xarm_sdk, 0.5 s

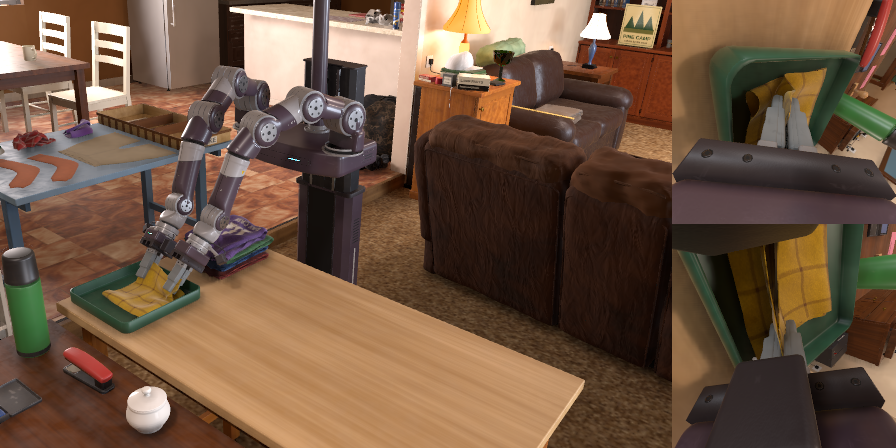R 647 -62 831, 69 7 -72, 72 0 69, 7. L 654 58 837, 69 -8 -72, 72 -2 69, 7. Base. Camera 1645 1269 1711, -75 -52 -40, -58 81 5
right.set_servo_cartesian([647.0, -61.9, 831.2, 136.1, -2.8, 92.5])
right.set_gripper_position(59)
left.set_servo_cartesian([654.0, 58.3, 836.9, 136.0, 2.6, 86.2])
left.set_gripper_position(62)
base.move(0.0, 0.0, 0.0)

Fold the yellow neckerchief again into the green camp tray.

right.set_servo_cartesian([667.0, -61.7, 856.7, 133.2, -3.2, 92.6])
right.set_gripper_position(38)
left.set_servo_cartesian([674.9, 58.1, 862.5, 133.3, 2.9, 86.0])
left.set_gripper_position(61)
base.move(0.0, -0.1, 0.0)
